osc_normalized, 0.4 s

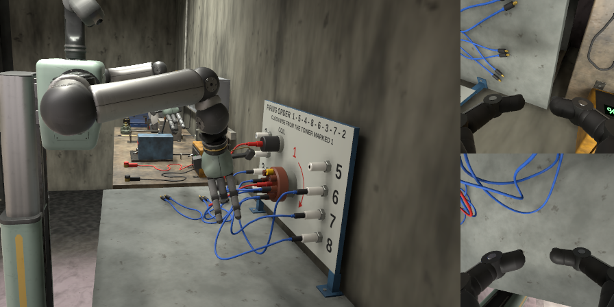R 442 -423 259, 21 33 -92, 1 -94 -34, 24, tips 0 -21 129, 23 103 129, 0 20 131, -23 103 129. L 443 433 254, 20 -34 -92, 0 94 -35, 24, tips 0 22 129, 23 -102 129, 0 -20 131, -23 -101 130. Base. Camera 191 -1358 602, 27 93 -23, 96 -27 6

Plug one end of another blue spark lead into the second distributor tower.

[-0.006, -0.019, -0.005, 0.004, -0.002, 0.000, 0.62, 0.000, 0.000, 0.000, 0.000, 0.000, 0.000, 0.000, 0.000, 0.000, 0.000, 0.000, 0.000, -0.006, -0.019, 0.010, 0.005, -0.002, 0.000, 0.63, 0.000, 0.000, 0.000, 0.000, 0.000, 0.000, 0.000, 0.000, 0.000, 0.000, 0.000, 0.000, -0.248, -0.573, -0.005]
